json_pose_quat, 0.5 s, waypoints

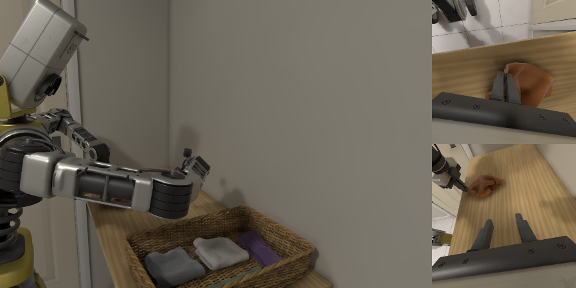R 485 -11 158, 3 82 -58, 100 -3 0, 45. L 304 280 47, 7 16 -98, 40 90 18, 4. Base. Camera 53 -903 532, 55 81 -21, 83 -55 4
{"right": {"position": [0.485, -0.011, 0.158], "rotation": [0.320, -0.636, -0.619, -0.332], "gripper": 0.045}, "left": {"position": [0.304, 0.280, 0.047], "rotation": [0.019, 0.205, 0.975, 0.088], "gripper": 0.004}, "base": [0.000, 0.000, 0.000]}

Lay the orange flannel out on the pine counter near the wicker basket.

{"right": {"position": [0.485, -0.011, 0.157]}, "left": {"position": [0.379, 0.281, 0.225], "rotation": [0.022, 0.385, 0.921, 0.048], "gripper": 0.000}}
